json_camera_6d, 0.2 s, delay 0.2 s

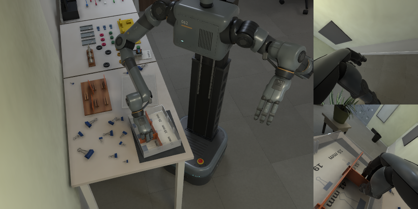R -50 174 1643, 5 70 71, 42 63 -66, 14, tips 16 32 123, 25 61 124, 6 62 124, -13 41 61. L 410 13 1161, 3 67 74, 53 -64 56, 96, tips 17 13 122, 29 -106 123, 6 -107 125, -18 -107 121. Base. Camera 1383, -3 -67 -74
{"right": {"position": [-0.050, 0.174, 1.643], "rotation": [0.908, -0.330, 0.259, 0.416, 0.629, -0.657], "gripper": 0.014, "thumb": [0.016, 0.032, 0.123], "index": [0.025, 0.061, 0.124], "middle": [0.006, 0.062, 0.124], "ring": [-0.013, 0.041, 0.061]}, "left": {"position": [0.410, 0.013, 1.161], "rotation": [-0.846, -0.380, 0.374, 0.532, -0.638, 0.557], "gripper": 0.096, "thumb": [0.017, 0.013, 0.122], "index": [0.029, -0.106, 0.123], "middle": [0.006, -0.107, 0.125], "ring": [-0.018, -0.107, 0.121]}, "base": [0.000, 0.000, 0.000]}

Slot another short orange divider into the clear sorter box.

{"right": {"position": [-0.050, 0.162, 1.630], "rotation": [0.908, -0.329, 0.259, 0.416, 0.628, -0.658], "gripper": 0.015, "thumb": [0.016, 0.031, 0.123], "index": [0.025, 0.062, 0.124], "middle": [0.006, 0.063, 0.124], "ring": [-0.013, 0.041, 0.066]}, "left": {"position": [0.410, 0.014, 1.161], "rotation": [-0.846, -0.380, 0.374, 0.532, -0.638, 0.557], "gripper": 0.096, "thumb": [0.017, 0.013, 0.122], "index": [0.029, -0.106, 0.123], "middle": [0.006, -0.107, 0.125], "ring": [-0.018, -0.107, 0.121]}, "base": [0.000, 0.000, 0.000]}
